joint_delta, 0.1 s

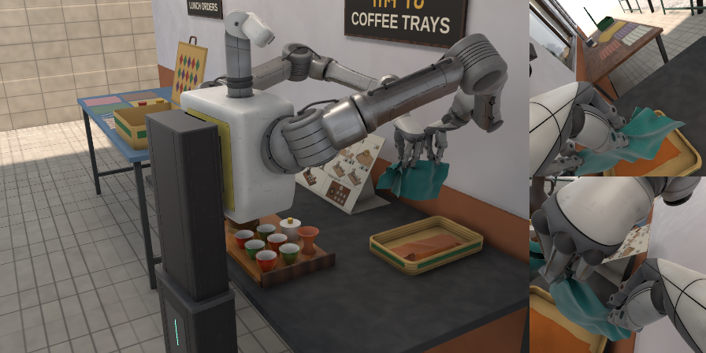R joints 108 49 -130 82 -4 39 93, 675 -97 284, 1 0 -100, 11 99 0, 0, tips 17 39 135, 27 53 135, 8 55 136, -11 47 60. L joints 96 38 -96 84 -46 44 128, 571 -79 288, 0 0 -100, 12 99 0, 0, tips 17 -39 136, 27 -53 136, 9 -54 137, -11 -47 60. Torso joints 783. Base. Camera -575 -1086 828, 50 79 -36, 83 -55 -4

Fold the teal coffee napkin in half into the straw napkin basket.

R517504515497477520537500t502520493i496490496m498490495r500500500 L517520508511509519506500t503479493i496509497m497510495r500500500 B500500500
